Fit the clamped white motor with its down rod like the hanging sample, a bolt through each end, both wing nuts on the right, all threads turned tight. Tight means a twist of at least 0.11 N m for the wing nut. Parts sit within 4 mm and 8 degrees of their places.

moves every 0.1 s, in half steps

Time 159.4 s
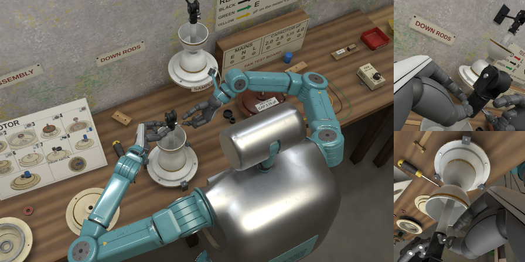C558 R494825465411497455504599484003t515533624i516561624m507543573e606816493 L476824457582530548551500414000t515465624i516445625m507455563e426818344

R502500501553502528500t500499501i499501501m500500501
R501500503554502526500t500501500
R501502503552502525500t501505499i501496499m500500498
R500500500551502527500t500499500i500499500m499500500
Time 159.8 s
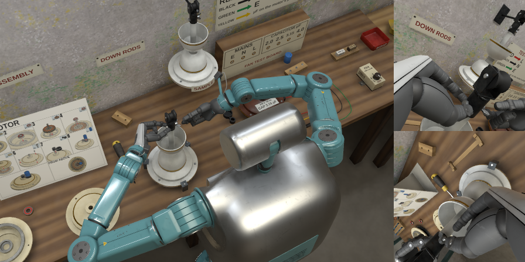C558 R494825465411497455485596523003t515534624i516561625m507544574e610816493 L476824457582530548551500414000t515465624i516445625m507455563e426818344

R500500500553502528500e512540486
R502500501553502528500i499502501m500500501e507568474
R502500501551504527500e506586463
R501500503551504527500e505588455
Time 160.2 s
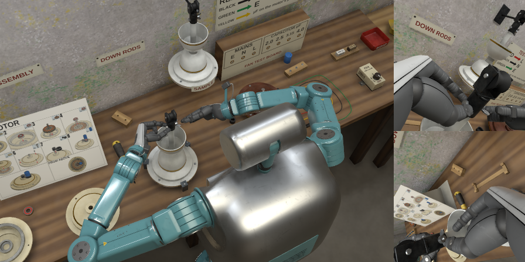C558 R494825465411497454469576557005t515532624i515561625m506544574e611828488 L476824457582530548551500414000t515465624i516445625m507455563e426818344

R500500504553502528500
R501500503553502528500
R501500503553502528500
R502500501552502529500
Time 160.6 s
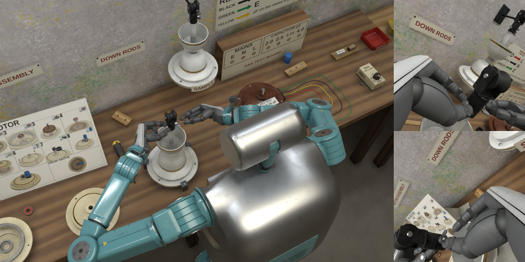C558 R494825465411498455458542580005t515532624i515561625m506544574e614840481 L476824457582530548551500414000t515465624i516445625m507455563e426818344

R502500501551502529500
R502500501551504527500
R499500502553504528500e506540463
R499500502553502528500
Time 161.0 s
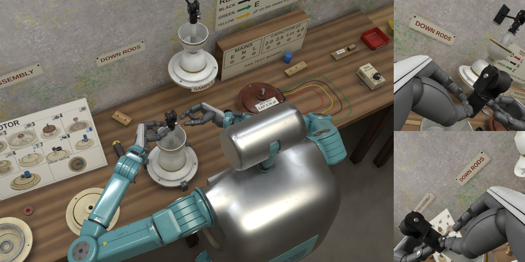C558 R493825465411497455455500589005t515532624i515561625m506544574e616848473 L476824457582530548551500414000t515465624i516445625m507455563e426818344

R502498501553502528500
R502498501553502528500
R502500501551502527500
R502500501551502527500
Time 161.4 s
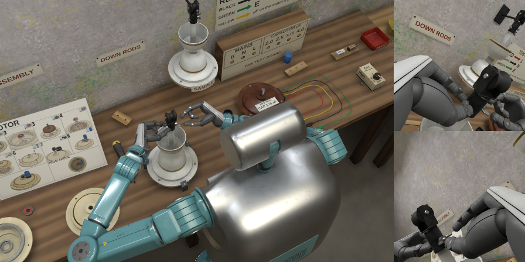C558 R494825465411497455460458581005t515532624i515561625m506544574e614858462 L476824457582530548551500414000t515465624i516445625m507455563e426818344

R502500501551502527500
R500500500553502528500
R502500501551502527500
R502500501541500521500
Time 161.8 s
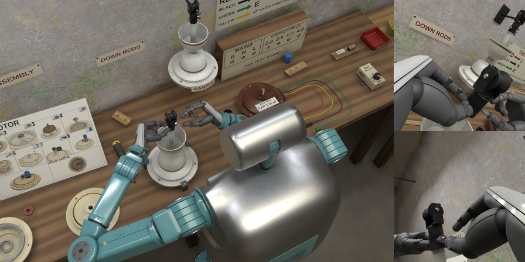C558 R494825466410497455473424559005t515532624i515561625m506544574e606866448 L476824457582530548551500414000t515465624i516445625m507455563e426818344

R500498500530500516500
R491498495516500508500
R482498491
R479498489
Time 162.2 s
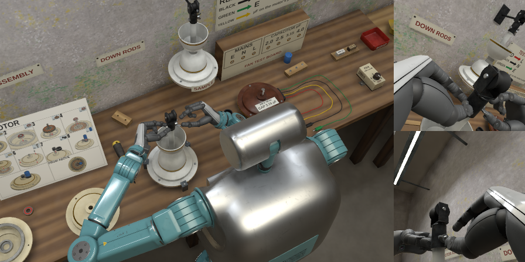C558 R492825465411497455479415548005t515532624i515561625m506544574e600867446 L476824457582530549551500414000t515465624i516445625m507455563e426818344

R480498490
R488500494
hold
hold
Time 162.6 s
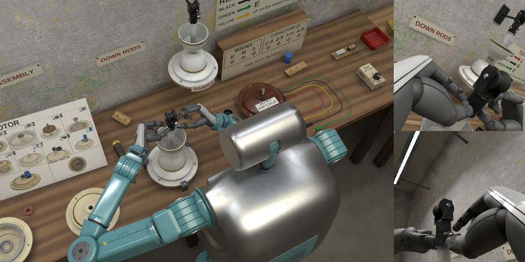C558 R489825463411497455478415548005t515532624i515561625m506544574e598867446 L476824457582530548551500414000t515465624i516445625m507455563e426818344

hold
R502500501487500495500
R502500501472500488500
R502500501466498482500
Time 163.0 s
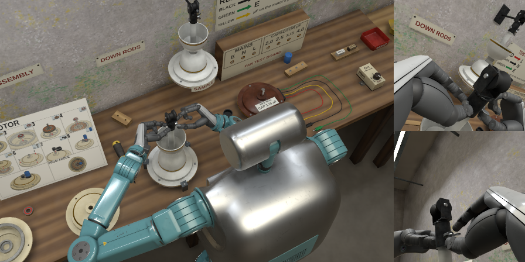C558 R489825463411497455474423558005t515532624i515561625m506544574e600867447 L476824457582530548551500414000t515465624i516445625m507455563e426818344

R502498501466498482500
R502500501466498482500
R502500501465500484500
R502500501465500484500
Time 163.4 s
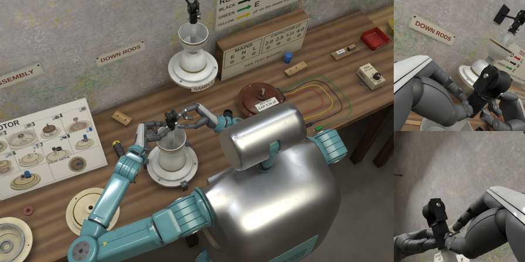C558 R489825463411497455465443575005t515532624i515561625m506544574e606863454 L476824457582530549551500414000t515465624i516445625m507455563e426818344

R500500500466498482500
R502500501466498482500e519466555
R502500501466498482500
R502500501466500482500
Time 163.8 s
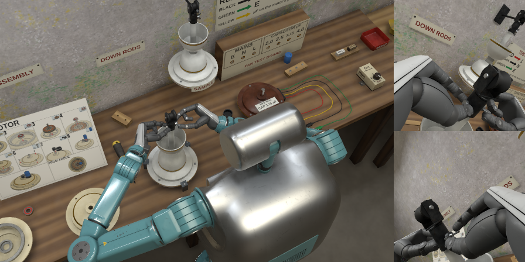C558 R489825463411497455458468585005t515532624i515561626m506544574e610857464 L476824457582530548551500414000t516465624i516445625m507455563e426818344

R502500501466500482500
R502500501466498482500
R500500500466498482500
R502500501466498482500
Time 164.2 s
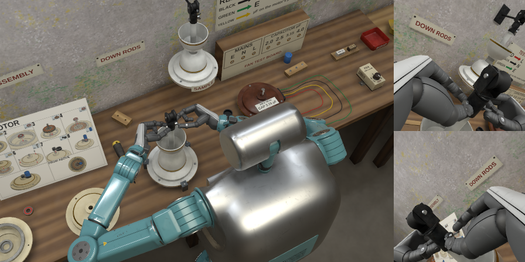C558 R489825463411497455455496589005t515532624i515561626m506544574e610851471 L476824457582530548551500414000t516465624i516445625m507455563e426818344

R502500501466498482500t501501501e496470529
R502500501466498482500
R500500500466500482500
R500500500466500482500e492474525
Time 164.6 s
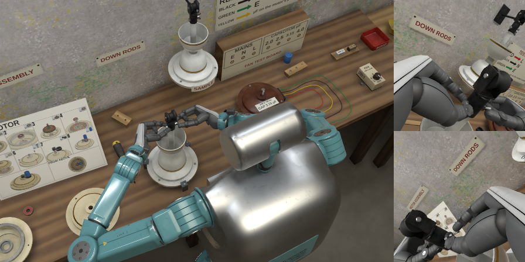C558 R489825463411497455456524587005t515532625i515561626m506544574e609846477 L476824457582530549551500414000t516465624i516445625m507455563e426818344

R502500501466498482500
R502500501466498482500t501501499
R503500499466498482500t502501499e487488511
R501498498466500482500
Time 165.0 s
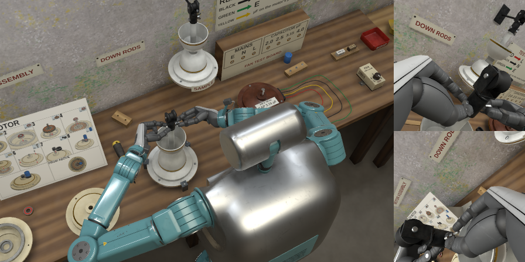C558 R489825463411497455460550577005t515532625i515561626m506544574e607841481 L476824457582530549551500414000t516465624i516445625m507455563e426818344

R502500501466500482500
R502500501465498484500
R502500501465498484500
R502500501466498482500
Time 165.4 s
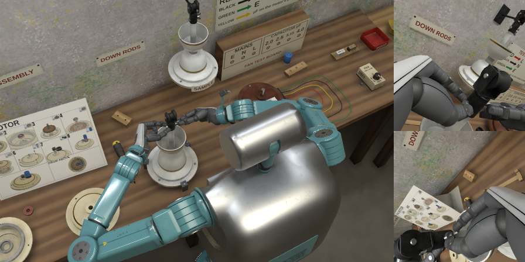C558 R489825463411497455467572561005t516532624i515561626m506544574e605839483 L476824457582530548551500414000t516465624i516445625m507455563e426819344

R501498503466498482500
R502498501466498482500t500501500
R502500501466500482500
R502500501466500482500
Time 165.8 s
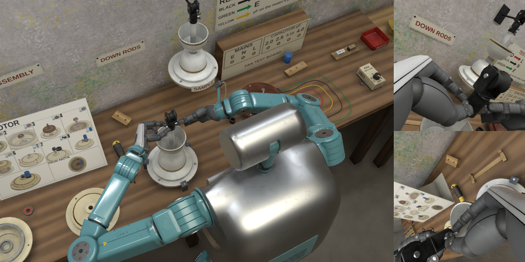C558 R489825463411497455477588541005t515532625i515561626m506544574e602835485 L476824457582530549551500414000t516465624i516445625m507455563e426819344

R502500501466498482500
R502498501466498482500
R500500500466498482500
R500500500465500484500t501500499
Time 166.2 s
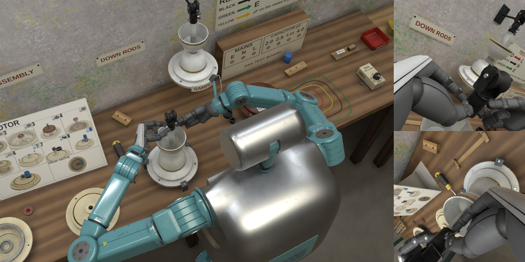C558 R489825463411497455488598517005t515532625i515562626m506544574e599833486 L476824457582530549551500414000t516465624i516445625m507455563e426819344

R501500503465500484500
R502500501466498482500
R502500501468498483500
R502500501468498483500t501501500i500499499
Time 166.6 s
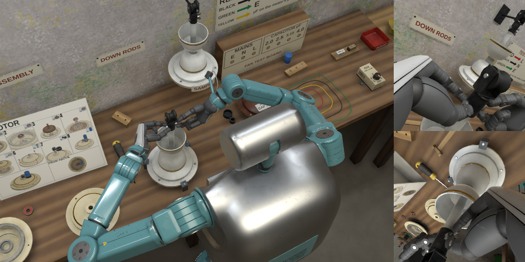C558 R489825463411497455500600493005t515532624i515561626m506544574e597833486 L476824457582530549551500414000t516465624i516445625m507455563e426819344

R502500501466498482500t501500500i500498499e487492502
R502498501466498482500t501503500i501495499m500500499e492486507
R502500501468500483500i500496500m500500497
R502500501480500490500i500497500
